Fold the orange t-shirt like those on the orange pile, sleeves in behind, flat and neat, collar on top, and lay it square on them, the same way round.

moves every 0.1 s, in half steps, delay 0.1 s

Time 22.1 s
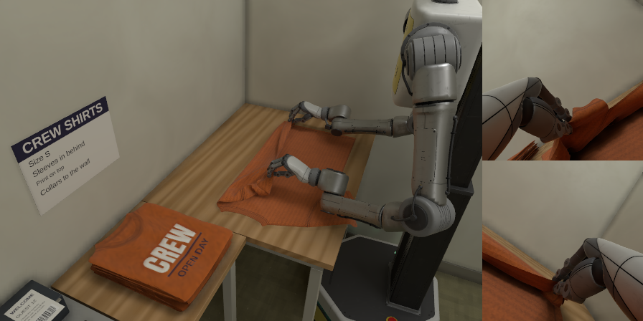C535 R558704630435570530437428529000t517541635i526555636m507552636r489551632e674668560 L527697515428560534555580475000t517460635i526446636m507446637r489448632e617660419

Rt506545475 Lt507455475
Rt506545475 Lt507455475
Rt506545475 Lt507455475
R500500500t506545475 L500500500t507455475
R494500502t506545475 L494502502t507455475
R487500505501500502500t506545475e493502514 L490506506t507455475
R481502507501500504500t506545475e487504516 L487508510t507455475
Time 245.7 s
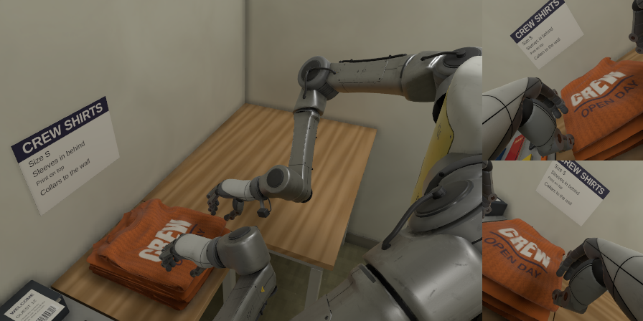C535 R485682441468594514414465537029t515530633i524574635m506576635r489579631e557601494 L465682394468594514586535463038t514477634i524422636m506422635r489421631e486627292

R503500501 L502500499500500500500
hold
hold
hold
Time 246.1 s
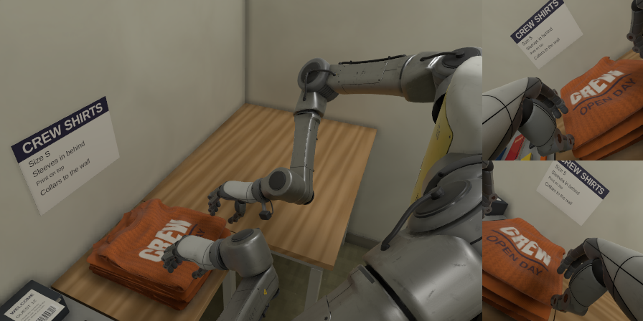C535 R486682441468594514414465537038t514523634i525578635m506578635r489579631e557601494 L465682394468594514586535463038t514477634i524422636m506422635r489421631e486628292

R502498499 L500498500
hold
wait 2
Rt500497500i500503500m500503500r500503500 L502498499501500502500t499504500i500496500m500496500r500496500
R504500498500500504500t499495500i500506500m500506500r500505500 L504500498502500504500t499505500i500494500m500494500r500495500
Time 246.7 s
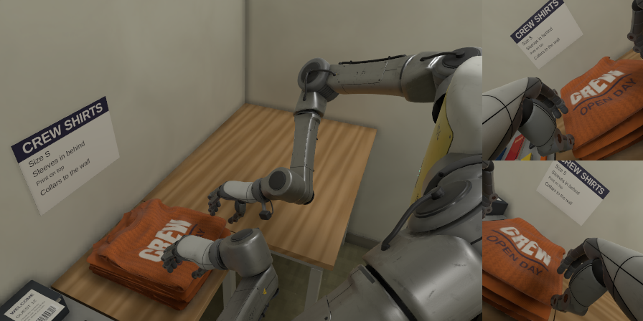C535 R485682441468594514414465537038t514523634i525578635m506578635r489579631e556601494 L465682394468594514586535463038t514477634i524422636m506422635r489421631e486628292

R504502498501500506500i500505500m500505500 L506504499503500505500
R505504497504500509500 L509504500504500507500r500498500
R505506497505500511500 L511506499505500511500
R507510496506500513500 L511508499507500514500
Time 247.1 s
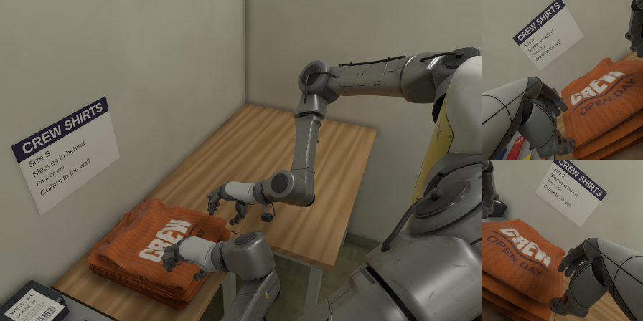C535 R486683441463592516416460536048t513519634i525583635m506584635r489584631e557604493 L466683394464592516584539464049t513481634i524417636m506416635r489416631e488630292

R507512496507500514500 L509510500507500514500
R505510496506500517500e497524486 L509510500505500515500
R505510496505500515500 L508510498505500515500
R504512498507500514500 L508512498507500514500
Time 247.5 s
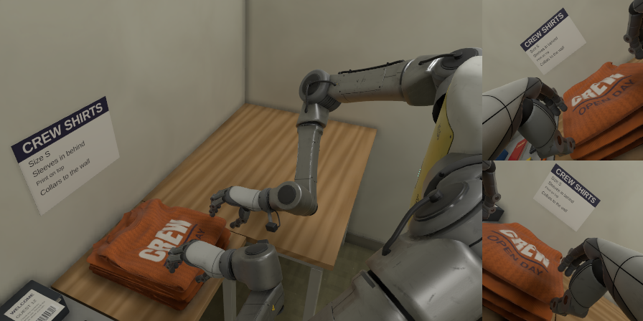C535 R486685440454586519421450534048t513519634i525583635m506584635r489584631e557610491 L467685395454587520579550465049t513481634i524416636m506416635r489416631e492634292

R505512497507500514500 L506514499507500514500
R504512498504500513500 L504512500506500513500e506510508
R504512498503500512500 L504510500505500511500
R502512499504500509500 L502510499504500509500
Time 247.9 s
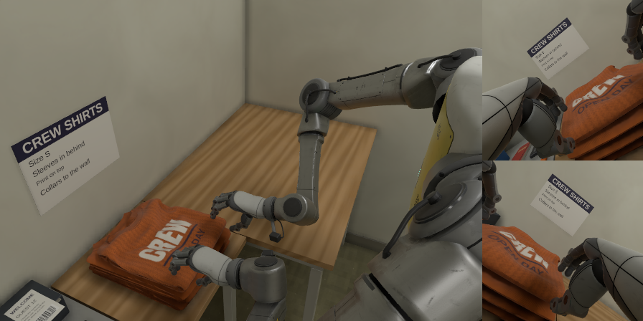C535 R486687440446581523426441532048t513519634i525583635m506584635r489584631e558615488 L467687395446581524574559468049t513481634i524416636m506416635r489416631e494637293

R503512501504500509500 L502512499504500509500
R502510499504500509500 L502512499503500510500
R502510499504500509500 L502512499503500510500
R500510500504500509500 L500510500504500509500
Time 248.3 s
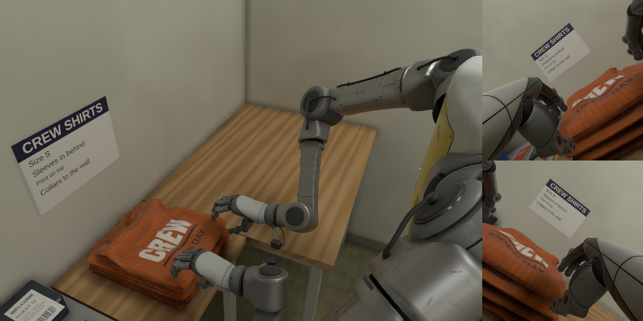C535 R486690440440576525430435530048t513519634i525583635m506584635r489584631e559619486 L467690395440576526570565470049t513481634i524416636m506416635r489416631e496639294

R498510501503500510500 L498508501504500509500
R495506503 L495506503
R493502504502500504500e492500493 L493504504502500504500
R493500504 L493502504
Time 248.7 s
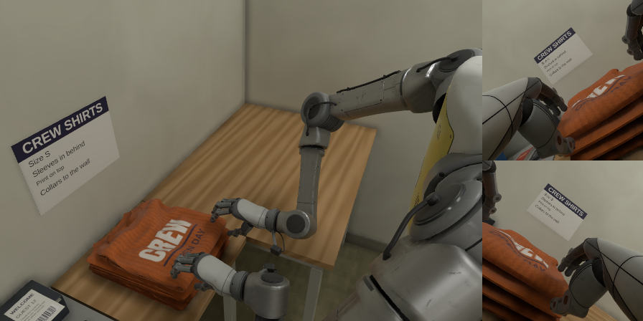C535 R485692441437572527434431529048t513519634i525583635m506584635r489584631e559621484 L466692395437572527566569471049t513481634i524416636m506416635r489416631e497641295

R492502502501500502500 L493500504501500502500
R493500504501500502500 L490500503501500502500
R493498504501500502500 L490500503
R491498504 L491498504
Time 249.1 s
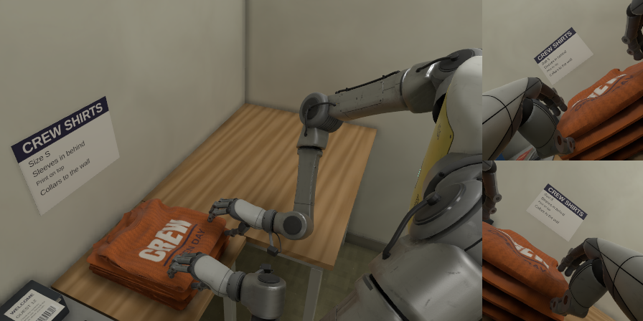C535 R483692441436571528435430528049t513518634i525583635m506584635r489584631e558621484 L464692396436571528566570472049t513481634i524416636m506416635r489416631e496641296

R489500505 L491498504
R487500506 L491498504
R487500506 L489498505
R488500503 L491498504
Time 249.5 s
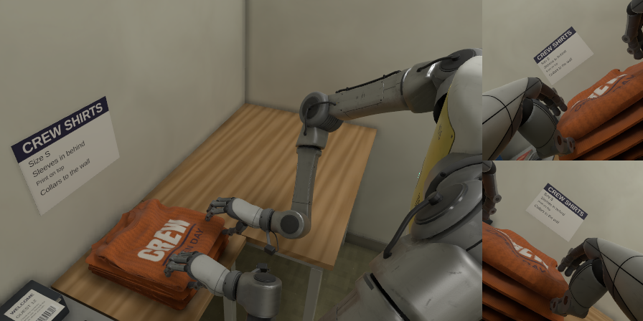C535 R481692442436571528435430528049t513518634i525583635m506584635r489584631e558621484 L462692397436571528565570472049t513481634i524416636m506416635r489416631e496640297

hold
Rt500499499 L502498499
hold
Rt500499500
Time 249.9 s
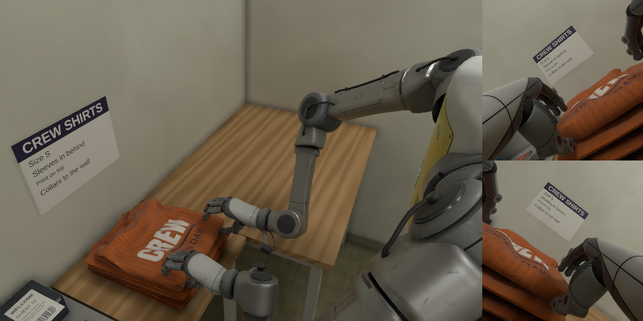C535 R479692443435571528435430528048t513519634i525583635m506584635r489584631e557621483 L461692397436571528566570472049t513482634i524416636m506416635r489416631e496640297

hold
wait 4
Rt500502500i500498500m500498500r500497500 Lt500497500i500503500m500503500r500502500
R504498500499500498500t501505500i500494500m500494500r500495500 L504498498499500498500t501495501i500505500m500506500r500505500e493494504
R506496499498500496500m500491500r500495500 L505496497i500506500r500505500
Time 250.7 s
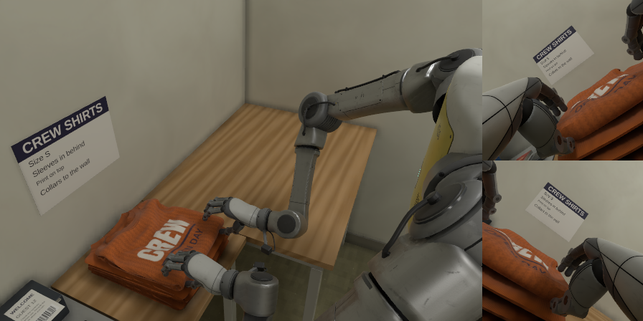C535 R480692443436572527434430529045t514520634i525581635m506581635r489581632e557621484 L461692397436572528566570472044t514479634i524419636m506419635r489418631e495640297

R507494496498500496500t501504500i500495500m500495500r500495500 L507494496498500496500t501496500i500506500m500505500r500505500
R509494496497500495500t501503500i500495500m500495500r500495500e495488503 L507494496497500495500t501495500i500506500m500505500r500505500
R509494496496500493500t501503500r500496500 L507494496496500493500t500495499i500503500m500501500r500506500
R509494496496500493500t501504500r500497500 L507494496496500493500t501483496i500509498m500504499r500506500
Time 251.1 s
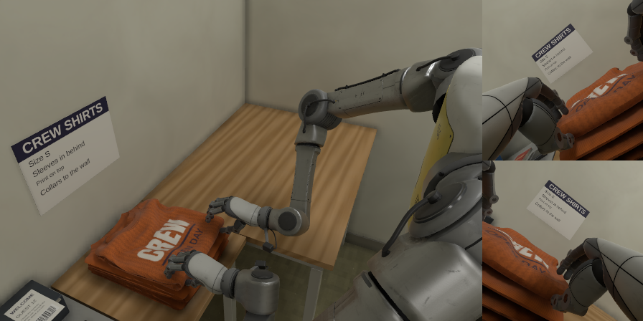C535 R481692442439575526432434530033t514525634i525574635m506574635r489575631e557619485 L462692397439575526569567471032t515474634i524426636m506425635r489425631e495639296

R508496498498500492500t500502500i500498500r500497500 L508496498496500491500t500499500i500501500m500502500r500501500
R506496499497500490500t501510498i499494499m500497499r500494500 L506496499496500491500t500495499i500505499m500503499r500502500
R505496497496500491500t500501500i500499500m501500500r500501500 L505496497496500493500t499498500i500503500m500503500r500504500
R504496498496500491500i500502500m500501500r500502500 L504496498496500493500t499504501i500497500m500499500r500499500
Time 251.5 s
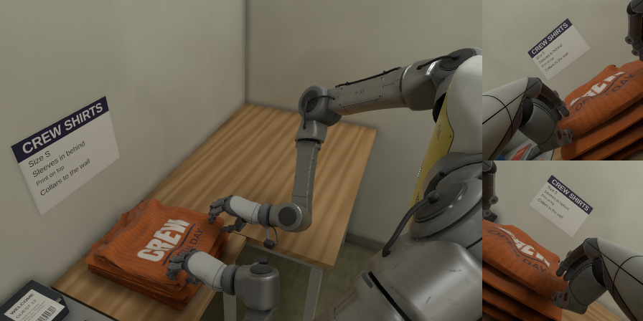C535 R482691442444579524427439532023t516532633i524570635m506572635r489571632e557617487 L463691396444579524573561469020t516466633i524432635m506428635r489429631e494638295

R502496499496500491500 L502498499496500491500m500499501r500497500
R500498500494500487500 L500498500494500487500
R500500500495500485500 L498498501492500484500
R499500503494500483500e491476509 L498498501494500483500
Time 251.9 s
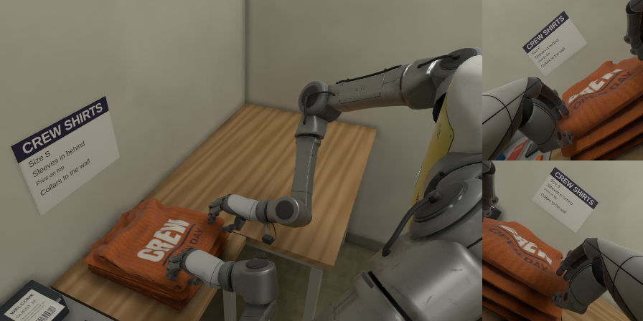C535 R482692441451585521422447534029t515528634i525574635m506573635r489574632e557614488 L463692396451585521578553466029t515472634i524427635m506427636r489426631e493636294

R499500503492500484500 L498500501494500483500e484484503
R498502501491500482500 L498502501492500484500
R497502499491500482500 L498502501492500484500
R498502501494500483500 L498502501492500484500
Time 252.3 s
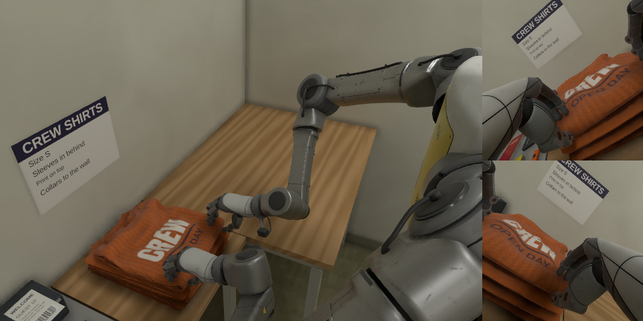C535 R482693442463591516416460537029t515528634i525574635m506574635r489574632e556609490 L463693396462591516584541464029t515472634i524427635m506427636r489426631e490633295

R498502501495500485500 L498502501492500484500
R498504501493500486500 L498504501494500483500
R496504502493500486500e490478503 L496504502495500485500
R497504504493500486500 L496504502493500486500
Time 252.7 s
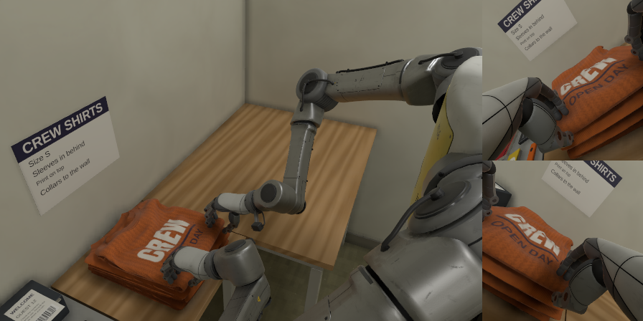C535 R482694442473596511412471538029t515528634i525574635m506574635r489574632e555606491 L462694396474596512588529462029t515472634i524427635m506427636r489426631e488631296

R498504501496500487500 L498504501494500487500
R498502501497500488500 L500502500495500489500
R500502500496500491500 L501500502496500491500e489488510
R500502500496500493500 L499500503496500493500e489488510
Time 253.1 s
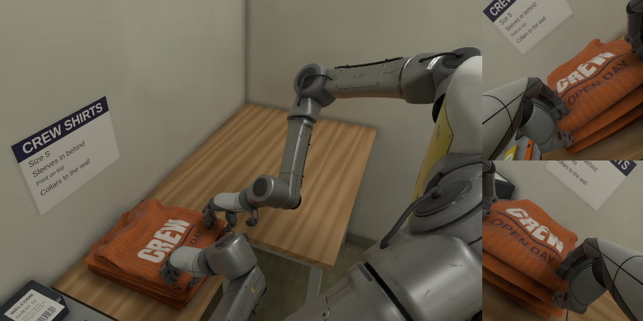C535 R481695442482598508410480539029t515528634i525574635m506573635r489574632e553603491 L462695396482598508590520461029t515472634i524426635m506427636r489426631e486629297

R500502500497500495500 L498502501e493492508
L500502500499500498500i501500501e497498504
L502500499
Rm500500501
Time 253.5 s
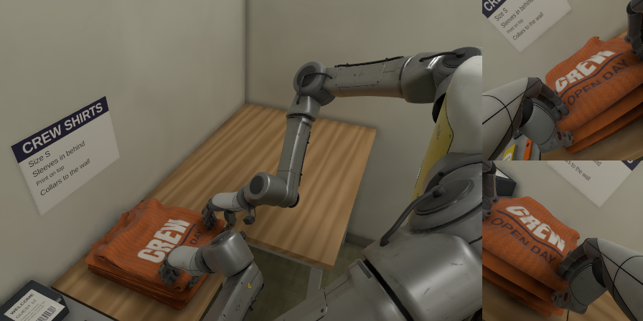C535 R481696442484598507410483539029t515528634i525574635m506573635r489574632e553602491 L462696397484598507590518461029t515472634i525427636m506427636r489426631e485628297

Ri500499500
hold
Li500501500
Li500501499m500499499
hold
R502500499 L502502499
R502502499i500501500m501501500
Li499500500
